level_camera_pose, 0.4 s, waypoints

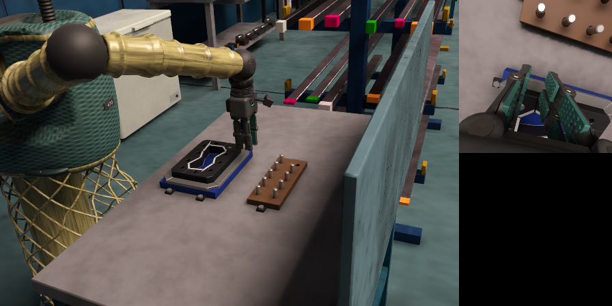R 4 602 1212, 1 100 -1, -43 0 -90, 24. Base. Camera 687, -4 47 88, 100 8 0
R501650553501600499457500410024 B500500500

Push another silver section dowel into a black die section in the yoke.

R533652532501600500457500410024
